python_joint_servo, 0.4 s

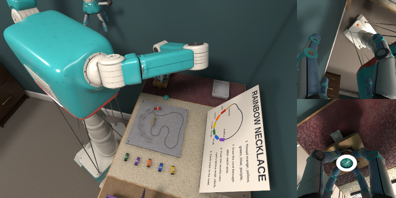R joints 77 51 -96 106 79 -63 -148, 413 -202 44, 1 0 -100, -75 -66 -1, 37, tips 0 -25 122, 26 0 122, 0 25 122, -25 0 122. L joints 169 38 -138 129 -14 45 -43, 268 112 343, 0 0 -100, 0 -100 0, 126, tips 0 73 123, 73 0 123, 0 -73 123, -73 0 123. Torso joints 482. Base. Camera -220 -668 841, 45 41 -79, 64 -76 -3
right.servo_j([1.339, 0.886, -1.678, 1.855, 1.381, -1.105, -2.584])
right.gripper.move(0.037)
right.move_thumb(0.000, -0.025, 0.122)
right.move_index(0.026, 0.000, 0.122)
right.move_middle(0.000, 0.025, 0.122)
right.move_ring(-0.025, 0.000, 0.122)
left.servo_j([2.951, 0.658, -2.416, 2.252, -0.237, 0.788, -0.748])
left.gripper.move(0.126)
left.move_thumb(0.000, 0.073, 0.123)
left.move_index(0.073, 0.000, 0.123)
left.move_middle(0.000, -0.073, 0.123)
left.move_ring(-0.073, 0.000, 0.123)
torso.move(0.482)
base.move(0.000, 0.000, 0.000)

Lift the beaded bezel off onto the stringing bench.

right.servo_j([1.368, 0.905, -1.673, 1.884, 1.405, -1.119, -2.741])
right.gripper.move(0.023)
right.move_thumb(0.000, -0.005, 0.112)
right.move_index(-0.004, 0.000, 0.106)
right.move_middle(0.000, -0.005, 0.105)
right.move_ring(0.005, 0.000, 0.105)
